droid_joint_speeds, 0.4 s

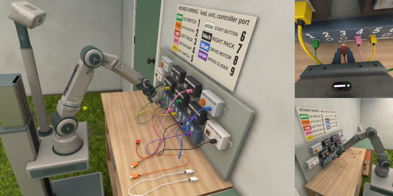R joints -20 22 -8 108 -30 11 40, 665 108 906, 67 0 -75, 1 -100 1, 17. Torso joints 375. Base. Camera 197 -908 1562, 29 83 -48, 95 -29 7

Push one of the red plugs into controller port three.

[0.07, 0.01, 0.07, -0.05, 0.04, 0.04, -0.06, 1.00, 0.000, 0.000, 0.000, 0.000]
